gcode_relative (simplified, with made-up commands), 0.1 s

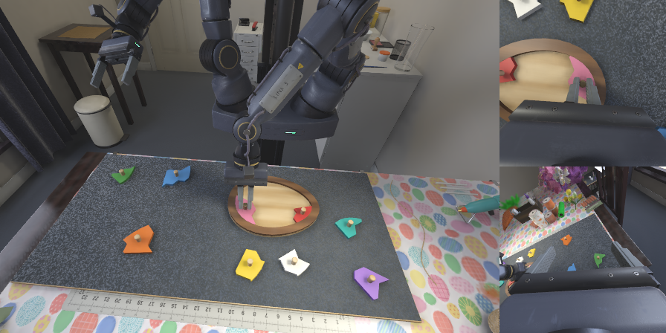R 290 -459 294, 85 -9 -52, -25 -94 -25, 110. L 475 -73 47, 33 2 -95, 5 -100 -1, 13. Base. Camera 870 -42 593, -71 -4 -71, -8 100 3

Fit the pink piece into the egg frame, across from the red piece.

T2 G91 G1 X-0.4 Y-0.2 Z0.5 A-0.3 B0.0 C0.5 S29.5
